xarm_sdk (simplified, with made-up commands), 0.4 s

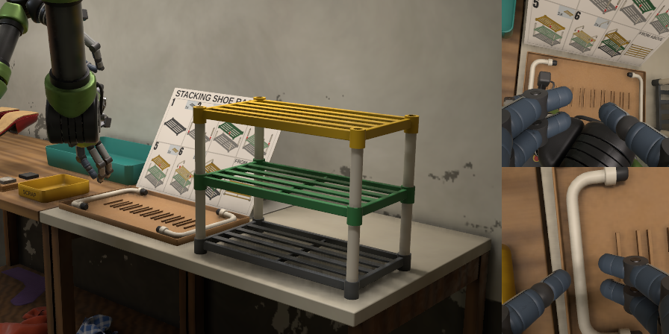R 488 225 74, 33 -4 -94, -1 -100 3, 22, tips 0 -21 146, 12 19 146, -12 19 146. L 473 207 349, 46 -32 -83, -3 -94 35, 21, tips 0 20 146, 12 -19 146, -12 -19 147. Base. Camera -713 -1343 541, 73 64 -22, 66 -75 1
right.set_servo_cartesian([487.6, 225.2, 74.5, 177.9, -19.4, -0.1])
right.set_gripper_position(151)
right.move_thumb(0.0, -20.5, 145.9)
right.move_index(11.5, 19.0, 146.2)
right.move_middle(-11.5, 19.0, 146.2)
left.set_servo_cartesian([473.5, 207.2, 348.6, 157.2, -25.9, 8.6])
left.set_gripper_position(144)
left.move_thumb(0.0, 19.6, 145.6)
left.move_index(11.5, -18.9, 146.5)
left.move_middle(-11.5, -18.7, 146.6)
base.move(0.0, 0.0, 0.0)

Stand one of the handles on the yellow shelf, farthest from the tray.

right.set_servo_cartesian([490.5, 224.9, 68.0, 178.2, -14.5, -0.2])
right.set_gripper_position(150)
right.move_thumb(0.0, -20.4, 145.9)
right.move_index(11.5, 19.3, 146.3)
right.move_middle(-11.5, 19.3, 146.2)
left.set_servo_cartesian([472.6, 206.8, 348.0, 157.2, -25.9, 8.5])
left.move_thumb(0.0, 19.9, 145.7)
left.move_index(11.5, -18.8, 146.5)
left.move_middle(-11.5, -18.0, 146.0)
base.move(0.0, 0.1, 0.0)
